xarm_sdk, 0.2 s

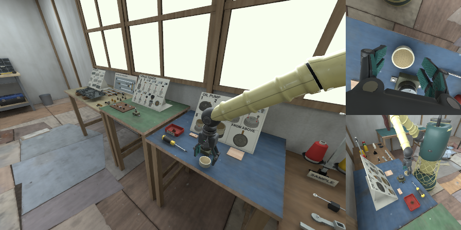R 650 -142 51, -1 0 -100, 59 81 -1, 85. Base. Camera 142 4 552, 89 4 -46, 5 -100 0
arm.set_servo_cartesian([649.8, -142.2, 51.5, -179.5, -0.2, 144.2])
arm.set_gripper_position(642)
base.move(0.0, 0.0, 0.0)

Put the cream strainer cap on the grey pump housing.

arm.set_servo_cartesian([650.0, -143.6, 28.2, -179.7, -0.2, 144.2])
base.move(0.0, 0.1, 0.0)
